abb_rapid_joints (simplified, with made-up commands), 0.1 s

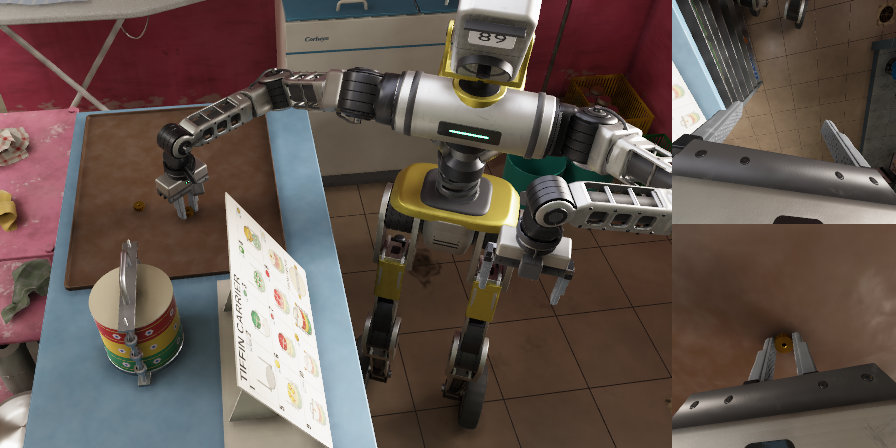R joints -49 46 57 98 -117 93 -92, 154 -600 22, 0 0 -100, 89 -45 0, 24. L joints 107 41 -87 113 -73 98 -107, 379 137 265, 0 0 -100, 0 100 0, 110. Torso joints 468. Base. Camera 1174 2 1189, -67 -16 -73, -26 96 3
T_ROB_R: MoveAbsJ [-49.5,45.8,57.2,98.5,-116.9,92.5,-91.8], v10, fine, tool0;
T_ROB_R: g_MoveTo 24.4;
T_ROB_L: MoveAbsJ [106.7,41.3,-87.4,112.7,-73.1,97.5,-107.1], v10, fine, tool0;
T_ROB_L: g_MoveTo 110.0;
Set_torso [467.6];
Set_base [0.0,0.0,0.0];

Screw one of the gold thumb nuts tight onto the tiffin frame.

T_ROB_R: MoveAbsJ [-49.7,45.9,57.9,98.8,-116.6,93.1,-91.7], v30, fine, tool0;
T_ROB_R: g_MoveTo 0.0;
